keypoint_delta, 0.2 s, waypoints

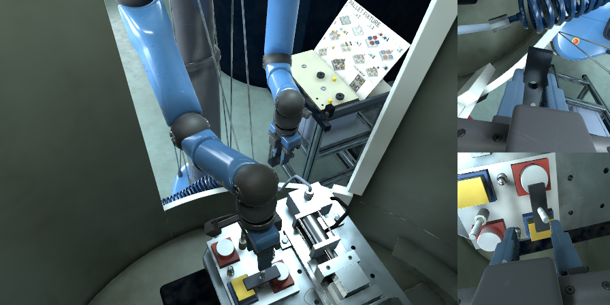R 61 730 313, 8 99 -14, 41 -15 -90, 42. L 161 876 696, 0 100 -2, -50 2 86, 26. Base. Camera 1252, 0 78 63, 100 0 0

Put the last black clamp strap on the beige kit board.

R515513471488496524487509522 L500499500506500489493501511 B500500500
